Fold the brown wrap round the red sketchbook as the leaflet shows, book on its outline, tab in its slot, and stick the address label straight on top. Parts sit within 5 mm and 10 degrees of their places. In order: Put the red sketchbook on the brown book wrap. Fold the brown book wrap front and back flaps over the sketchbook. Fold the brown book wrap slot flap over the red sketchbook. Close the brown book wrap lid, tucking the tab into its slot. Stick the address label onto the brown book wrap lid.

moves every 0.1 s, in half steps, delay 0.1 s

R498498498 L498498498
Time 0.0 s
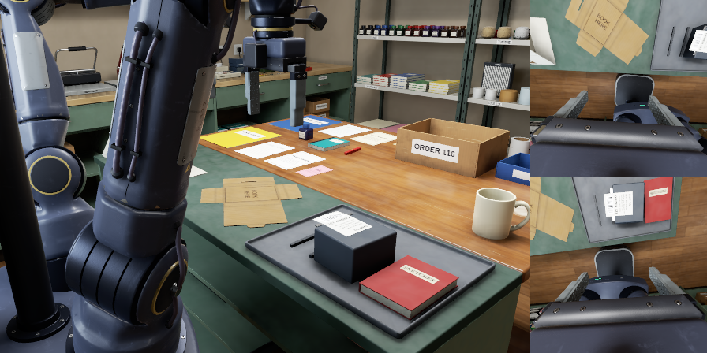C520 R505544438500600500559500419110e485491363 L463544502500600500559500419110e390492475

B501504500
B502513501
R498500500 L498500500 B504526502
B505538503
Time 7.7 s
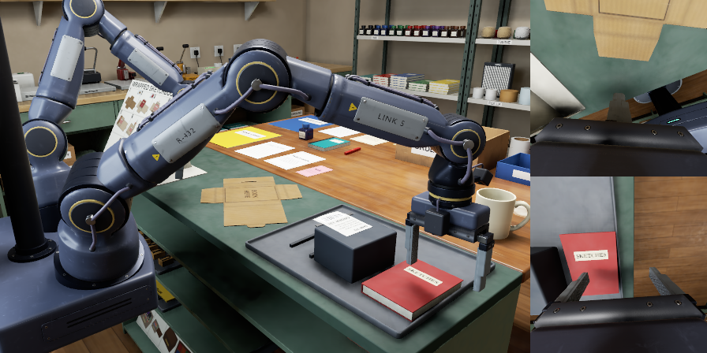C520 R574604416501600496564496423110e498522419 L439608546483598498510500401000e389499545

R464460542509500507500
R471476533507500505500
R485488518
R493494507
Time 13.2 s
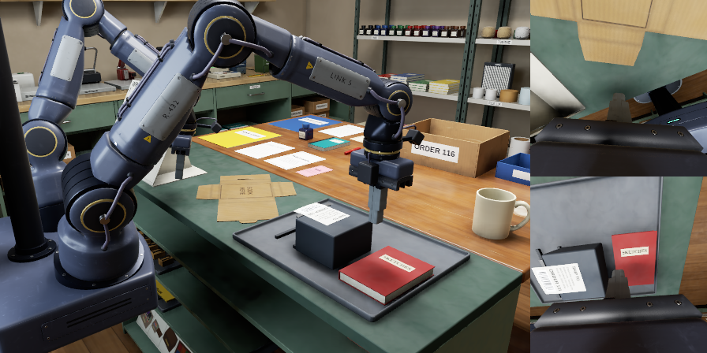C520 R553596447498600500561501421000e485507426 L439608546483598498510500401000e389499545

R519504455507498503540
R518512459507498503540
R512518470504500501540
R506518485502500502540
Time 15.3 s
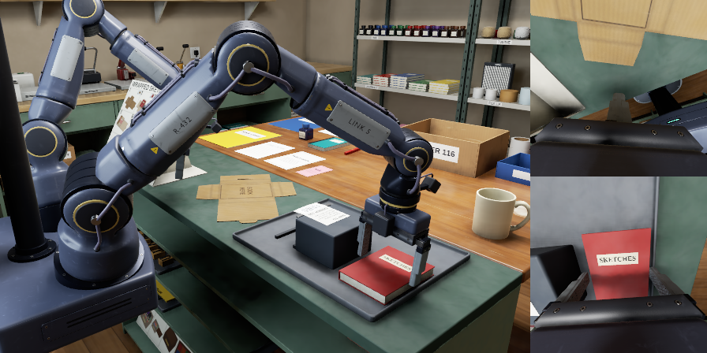C520 R557616438495600505562507422109e494516423 L439608546483598498510500401000e389499545

R496512501493500495500
R496508501495500497500
hold
hold
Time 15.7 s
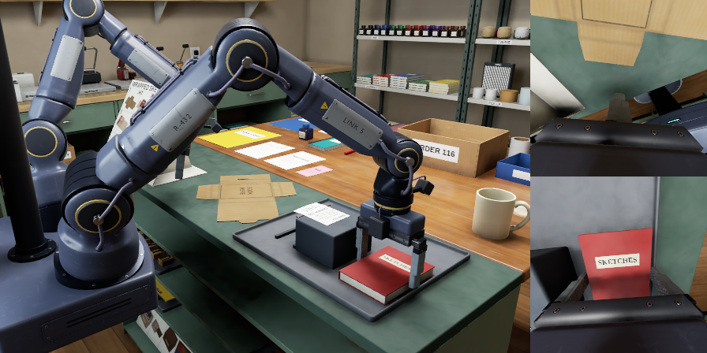C520 R557619438500600500562500422109e493516425 L439608546483598498510500401000e389499545

R498498500500500500460
R498498500500500500460
R498498500500500500460
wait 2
R498498500500500500490
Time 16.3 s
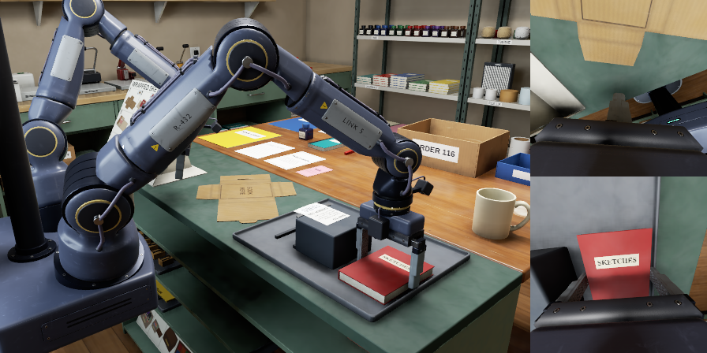C520 R557619438500600499562499422107e493515426 L439608546483598498510500401000e389499545

R498498500500500500490
R498498500500500500490
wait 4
R501498496
R503498491
R506498487
R510498484
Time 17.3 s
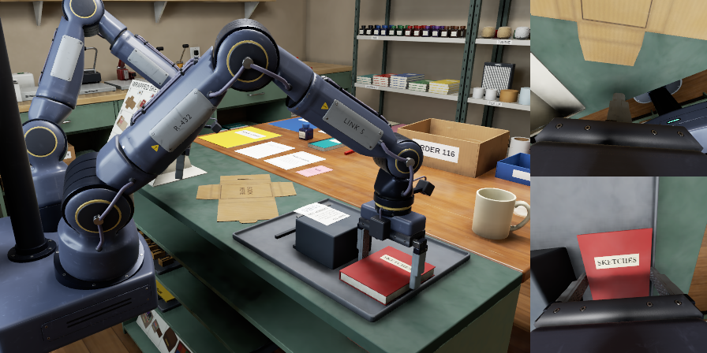C520 R558619437500600499563499422107e494516425 L439608546483598498510500401000e389499545

R513498480
R518498475
R526500468
R525500466
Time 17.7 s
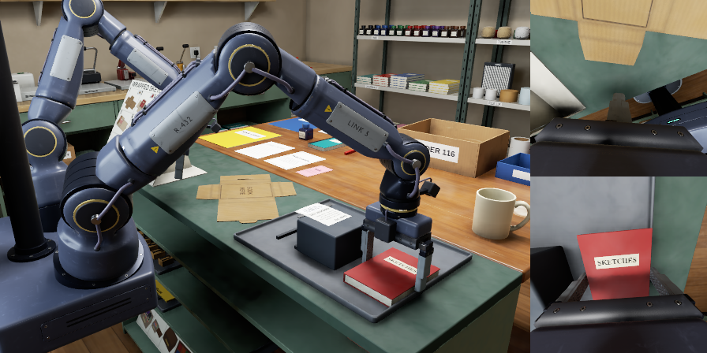C520 R560619435499600500564500423107e495518424 L439608546483598498510500401000e389499545

R523500464
R521500466
R519500467
R516500473
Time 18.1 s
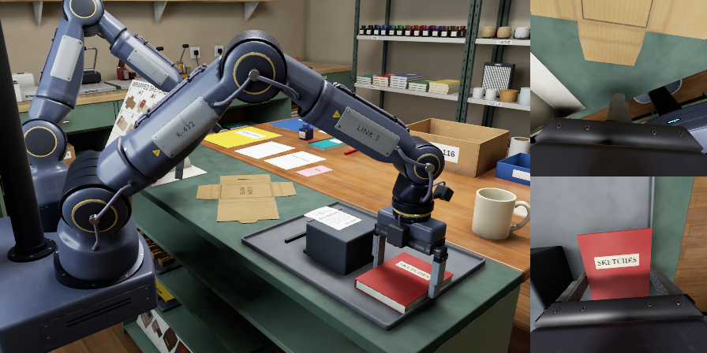C520 R564619430500600500563500423107e497520422 L439608546483598498510500401000e389499545

R513498480
R508498485
R506500487
hold
